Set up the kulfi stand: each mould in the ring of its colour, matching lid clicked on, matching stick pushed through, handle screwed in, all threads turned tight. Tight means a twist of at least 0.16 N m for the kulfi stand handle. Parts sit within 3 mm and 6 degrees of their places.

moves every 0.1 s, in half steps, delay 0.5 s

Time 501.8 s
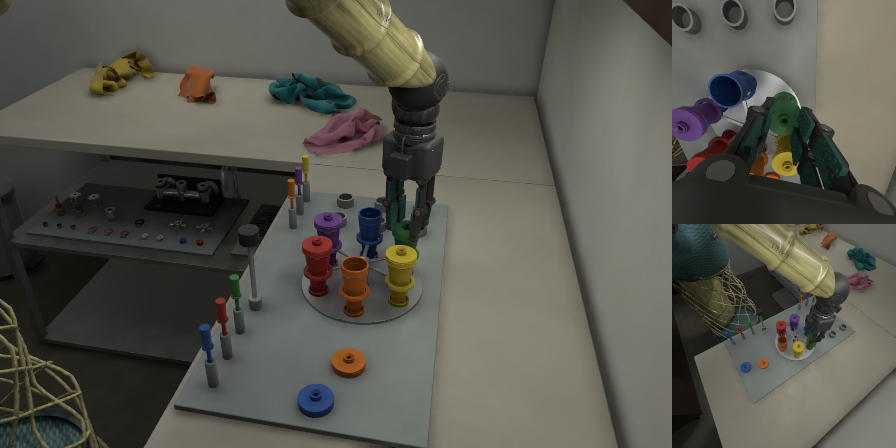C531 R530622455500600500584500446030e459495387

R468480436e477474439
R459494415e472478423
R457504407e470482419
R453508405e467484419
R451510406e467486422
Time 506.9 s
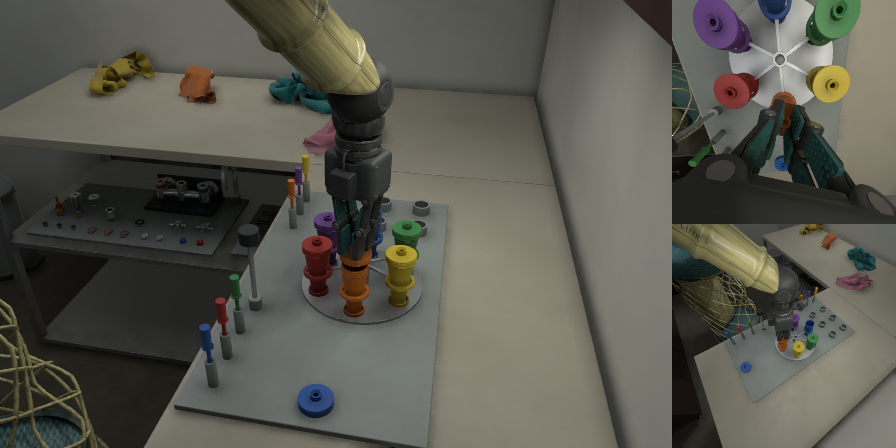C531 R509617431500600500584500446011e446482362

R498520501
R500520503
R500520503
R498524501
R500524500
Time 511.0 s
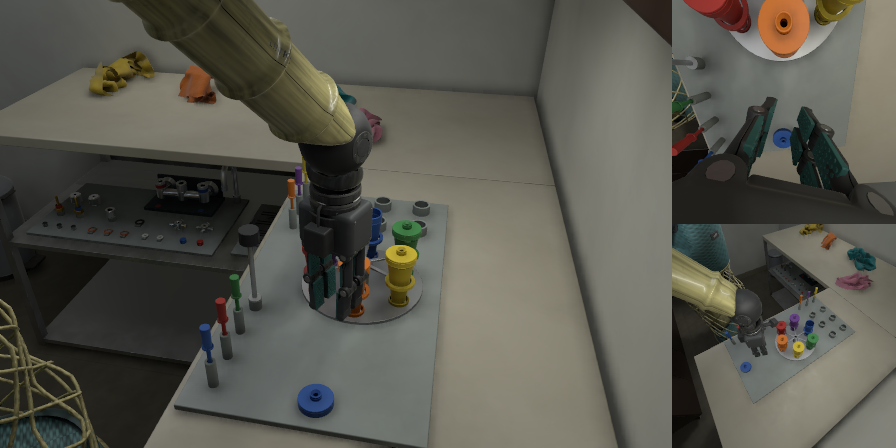C531 R500625401500600500584500446030e436484339

R497514500
R498504501
hold
hold
R500498503
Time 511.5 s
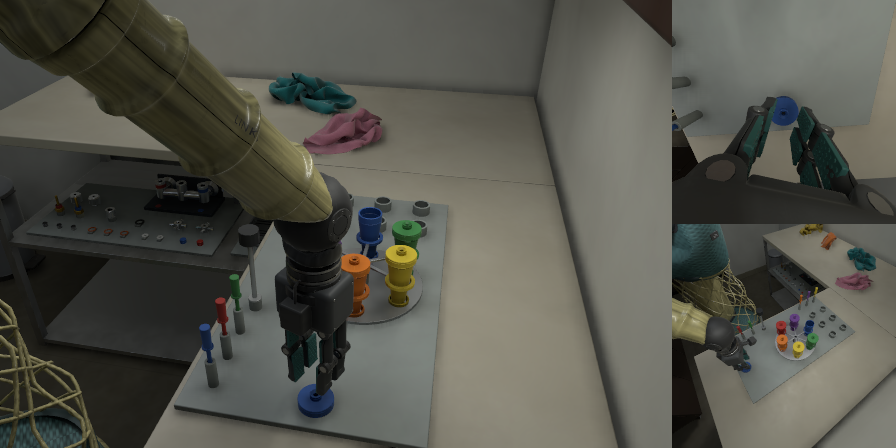C531 R495637384500600500584500446030e434490331

hold
hold
hold
R500512503
R500524503
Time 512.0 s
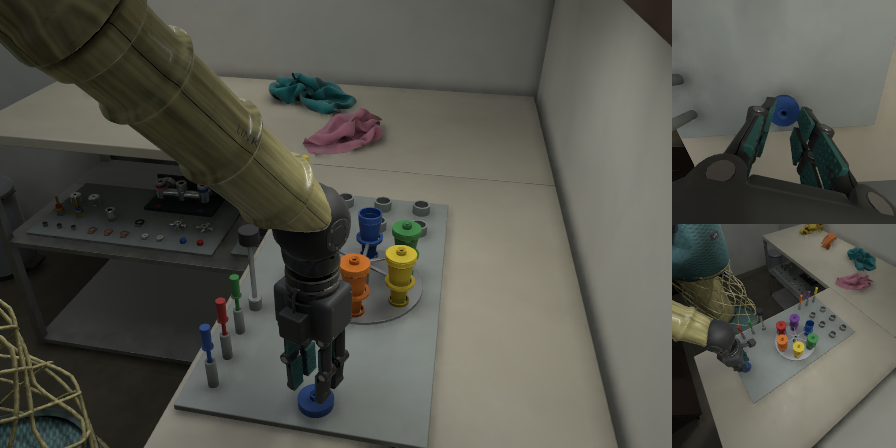C531 R495638384500600499584499446030e434490332

R501528502
R500522500500500500470e510516500
R497512500
R497506500
hold
hold
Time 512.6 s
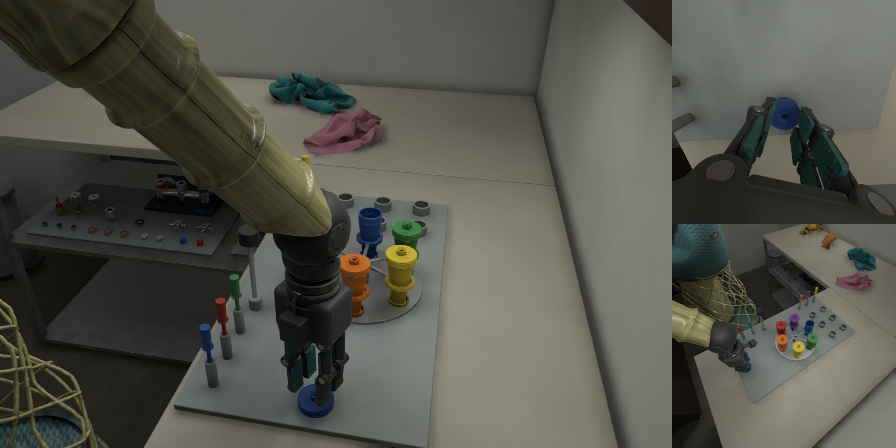C531 R495642384500600499584499445030e437492334

hold
hold
R500486503
R501466507
R503438520
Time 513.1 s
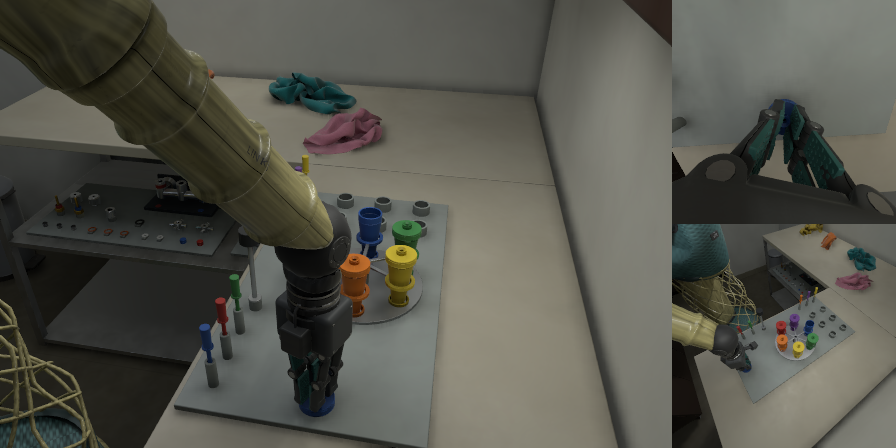C531 R495644384500600499584500445011e438493333

R508422537e478466502
R515420557
R518432572
R523444584
R525456590e522486551
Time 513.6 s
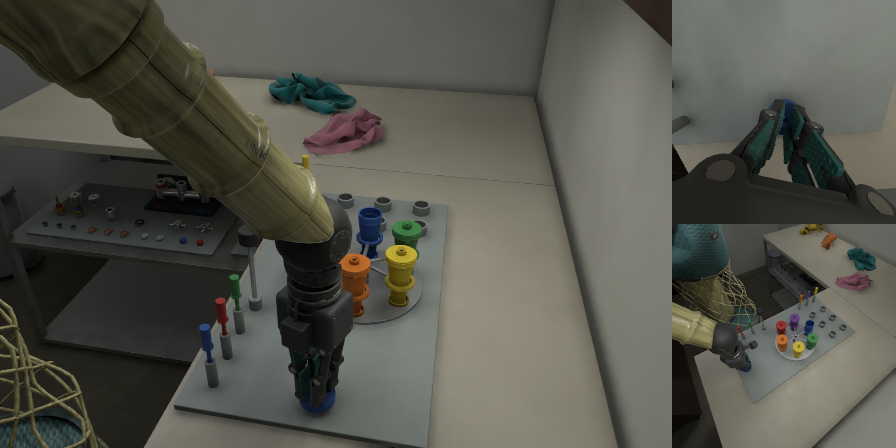C531 R495639385500600499584499445011e435489333

R524464595
R525470597
R526474601
R528478603e532500569
R526484601
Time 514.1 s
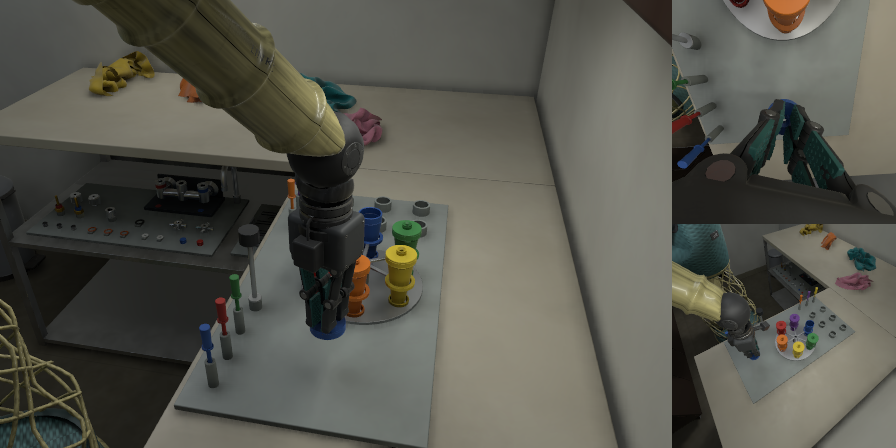C531 R500620403500600499584499446011e436481344

R525488600
R526490601
R526490601
R526492601e526518571
R525498597
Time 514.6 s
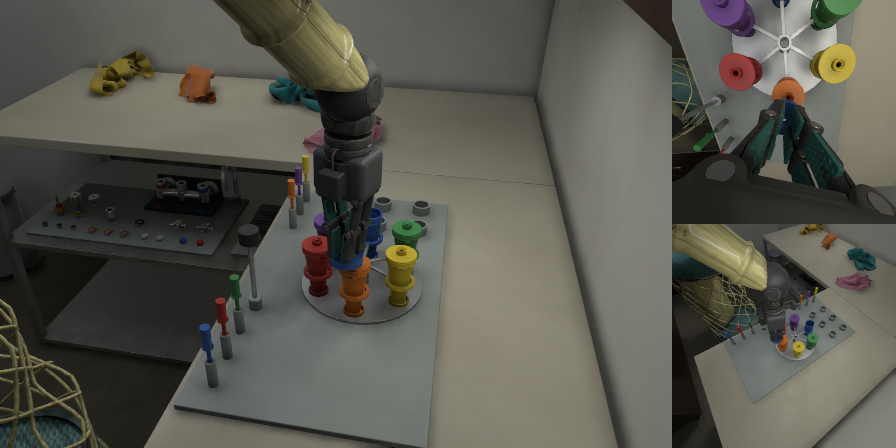C531 R507613431500600499584500446011e444480364

R522510577
R516518556
R508524529
R502526509
R499516498
